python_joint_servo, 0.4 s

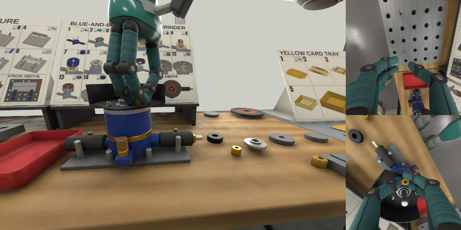R joints 115 39 -65 106 100 -96 -53, 405 19 120, -5 3 -100, -83 55 6, 4, tips 0 -11 145, 12 7 145, -12 14 146. L joints 114 118 -74 113 -69 99 14, 372 452 195, 0 0 -100, 98 -17 0, 19, tips 0 19 145, 12 -18 146, -12 -18 147. Torso joints 393. Base. Head -6 16. Camera 189 -11 146, 96 -10 -27, -11 -99 0
right.servo_j([2.012, 0.679, -1.142, 1.844, 1.747, -1.681, -0.930])
right.gripper.move(0.004)
right.move_thumb(0.000, -0.011, 0.145)
right.move_index(0.012, 0.007, 0.145)
right.move_middle(-0.012, 0.014, 0.146)
left.servo_j([1.998, 2.058, -1.290, 1.974, -1.201, 1.726, 0.237])
left.gripper.move(0.019)
left.move_thumb(0.000, 0.019, 0.145)
left.move_index(0.012, -0.018, 0.146)
left.move_middle(-0.012, -0.018, 0.147)
torso.move(0.393)
base.move(0.000, 0.000, 0.000)
head.move(-0.107, 0.276)

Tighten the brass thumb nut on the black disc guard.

right.servo_j([2.025, 0.670, -1.121, 1.824, 1.764, -1.710, -1.053])
right.gripper.move(0.012)
right.move_thumb(0.000, -0.015, 0.145)
right.move_index(0.012, 0.010, 0.146)
right.move_middle(-0.012, 0.018, 0.147)
left.servo_j([1.998, 2.058, -1.291, 1.973, -1.201, 1.725, 0.236])
left.move_thumb(0.000, 0.020, 0.145)
left.move_index(0.012, -0.019, 0.146)
